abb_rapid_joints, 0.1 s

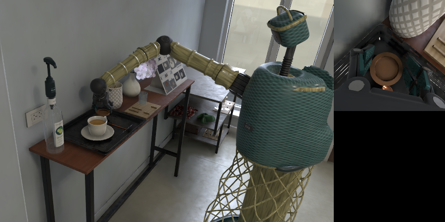R joints 119 54 40 84 89 93 141, 740 -634 1057, -27 -47 -84, -88 48 1, 79. Torso joints 747. Base. Camera 1236 905 1878, -47 -76 -45, -87 48 10
MoveAbsJ [119.0,54.4,39.8,84.1,89.1,92.6,140.7], vmax, fine, tool0;
g_MoveTo 78.9;
Set_torso [746.8];
Set_base [0.0,0.0,0.0];

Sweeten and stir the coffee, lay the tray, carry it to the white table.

MoveAbsJ [118.8,54.5,39.7,84.1,88.8,92.3,140.7], vmax, fine, tool0;
g_MoveTo 69.2;
Set_base [0.1,0.0,0.0];
